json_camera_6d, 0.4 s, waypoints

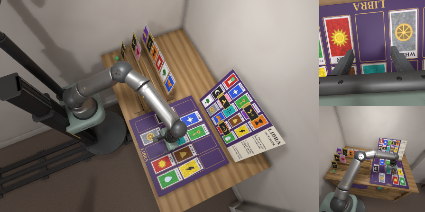R 17 211 976, -30 49 82, -40 -84 36, 72. Camera 1860, 0 -38 -92
{"arm": {"position": [0.017, 0.211, 0.976], "rotation": [-0.867, 0.222, -0.447, -0.400, -0.844, 0.357], "gripper": 0.072}}

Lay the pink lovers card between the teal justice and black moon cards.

{"arm": {"position": [-0.026, 0.068, 1.005], "rotation": [-0.916, 0.331, -0.225, -0.394, -0.847, 0.357], "gripper": 0.072}}
